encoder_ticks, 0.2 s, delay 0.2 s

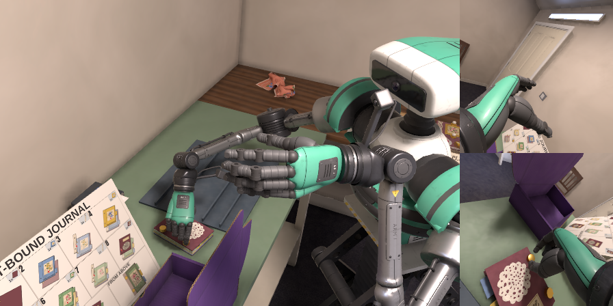R joints 44 48 -46 85 88 -65 -54, 512 -205 53, 0 0 -100, 31 95 0, 10, tips 15 29 124, 15 64 125, 6 43 74, -10 40 66, -21 39 60. L joints 59 30 -7 131 24 -84 99, 500 179 610, 73 -67 -11, -68 -70 -22, 96, tips 15 12 123, 21 -106 124, 4 -106 125, -13 -107 122, -28 -104 102. Torso joints 293. Base. Camera 708 705 979, -27 -79 -56, -96 28 6
2554,2594,1524,3017,3051,1305,1436,10,15,29,124,15,64,125,6,43,74,-10,40,66,-21,39,60,2717,2386,1972,3538,2326,1089,3179,96,15,12,123,21,-106,124,4,-106,125,-13,-107,122,-28,-104,102,293,0,0,2048

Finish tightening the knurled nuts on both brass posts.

2551,2594,1524,3015,3051,1308,1434,3,15,34,124,15,60,125,6,43,74,-10,40,66,-22,39,59,2717,2386,1972,3538,2325,1089,3179,96,15,12,123,21,-106,124,4,-106,125,-13,-107,122,-28,-104,102,293,0,0,2048
